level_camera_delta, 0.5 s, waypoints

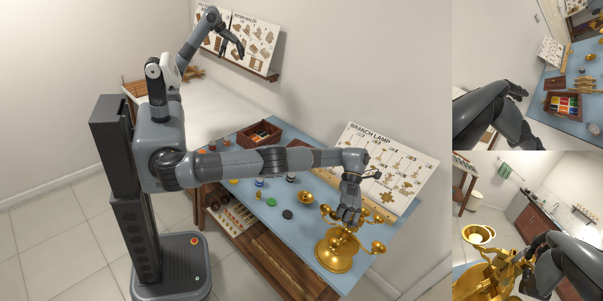R 448 730 530, -9 98 -18, -28 -20 -94, 7, tips 18 29 108, 25 62 109, 6 43 75, -13 41 67. L 48 470 1362, 1 100 0, -100 1 3, 96, tips 17 13 122, 29 -106 123, 6 -107 125, -18 -107 121. Base. Camera 966, 3 63 77, 100 -5 0

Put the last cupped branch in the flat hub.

R488452503500499499499t500500500i500501500m500500500r500500500 L500500500500500500500t500500500 B500500500
